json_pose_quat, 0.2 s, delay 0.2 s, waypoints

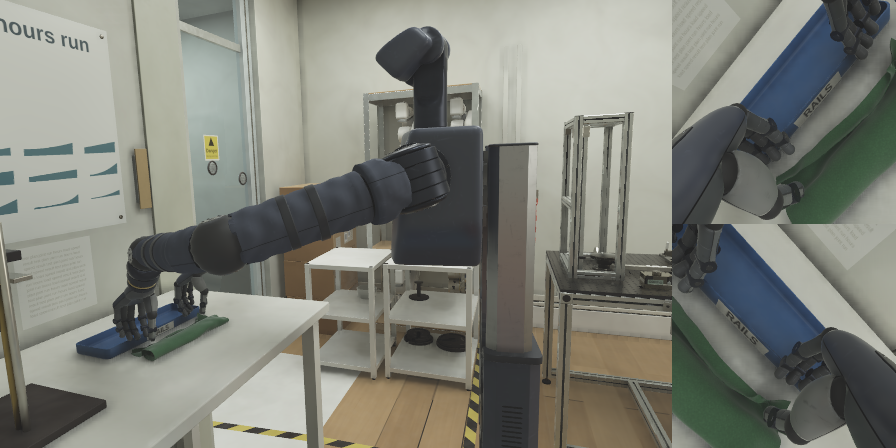R 671 -6 43, -9 1 -100, 99 10 -9, 32, tips 15 24 124, 21 70 126, 4 71 126, -13 71 124, -29 73 111. L 687 159 43, -9 1 -100, -89 44 9, 31, tips 15 -24 125, 22 -69 127, 2 -72 126, -14 -74 123, -29 -72 111. Base. Camera 1 976 421, 26 -95 -14, -97 -26 -4
{"right": {"position": [0.671, -0.006, 0.043], "rotation": [0.039, -0.669, -0.741, 0.025], "gripper": 0.032, "thumb": [0.015, 0.024, 0.124], "index": [0.021, 0.070, 0.126], "middle": [0.004, 0.071, 0.126], "ring": [-0.013, 0.071, 0.124], "little": [-0.029, 0.073, 0.111]}, "left": {"position": [0.687, 0.159, 0.043], "rotation": [0.036, 0.527, -0.848, -0.030], "gripper": 0.031, "thumb": [0.015, -0.024, 0.125], "index": [0.022, -0.069, 0.127], "middle": [0.002, -0.072, 0.126], "ring": [-0.014, -0.074, 0.123], "little": [-0.029, -0.072, 0.111]}, "base": [0.000, 0.000, 0.000]}

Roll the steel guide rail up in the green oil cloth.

{"right": {"position": [0.672, -0.005, 0.050], "rotation": [0.009, -0.670, -0.742, 0.003], "gripper": 0.050, "thumb": [0.015, 0.014, 0.124], "index": [0.021, 0.080, 0.125], "middle": [0.004, 0.079, 0.126], "ring": [-0.012, 0.080, 0.122], "little": [-0.027, 0.082, 0.109]}, "left": {"position": [0.691, 0.158, 0.051], "rotation": [0.006, 0.528, -0.849, -0.007], "gripper": 0.050, "thumb": [0.015, -0.015, 0.125], "index": [0.021, -0.079, 0.126], "middle": [0.003, -0.079, 0.126], "ring": [-0.013, -0.080, 0.121], "little": [-0.028, -0.082, 0.109]}, "base": [0.000, 0.000, 0.001]}
